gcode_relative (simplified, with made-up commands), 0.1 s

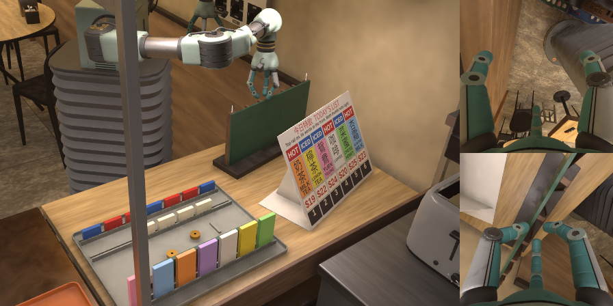R 545 -94 237, 4 -12 -99, -77 63 -11, 28, tips 0 -22 146, 19 10 147, -19 11 147. L 299 263 288, 0 0 -100, 0 -100 0, 142, tips 0 82 147, 71 -41 147, -71 -41 147. Base. Camera 525 -1626 974, -5 84 -54, 100 9 5

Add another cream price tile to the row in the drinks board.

T1 G91 G1 X-0.3 Y-2.2 Z11.6 A0.0 B0.0 C0.0 S29.2
